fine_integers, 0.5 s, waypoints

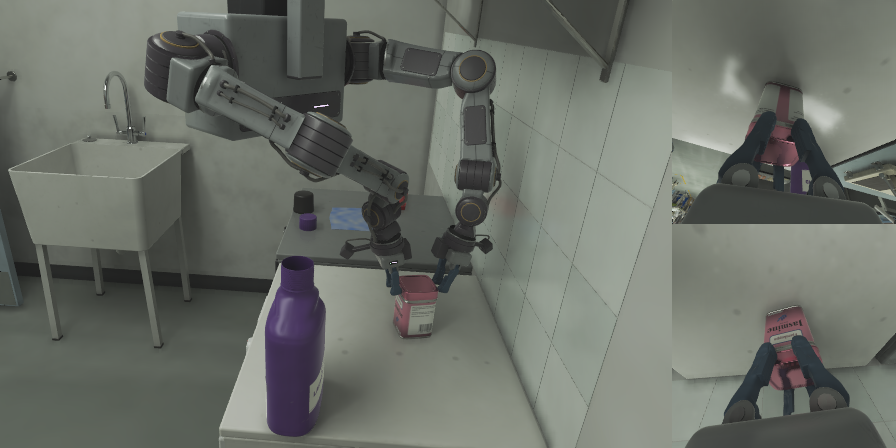R 272 113 118, 13 19 -97, -79 61 1, 18. L 338 198 117, -16 -18 -97, 79 -61 -1, 18. Base. Camera 770 -648 639, -61 69 -39, 74 67 4
27220,11257,11819,-12974,26268,1688,1769,33809,19826,11729,27140,13387,-3423,1796,0,0,0

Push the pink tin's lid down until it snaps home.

28457,12789,13986,-12721,25652,2008,1778,32624,18254,13890,26672,13262,-4147,1804,3,-2,1
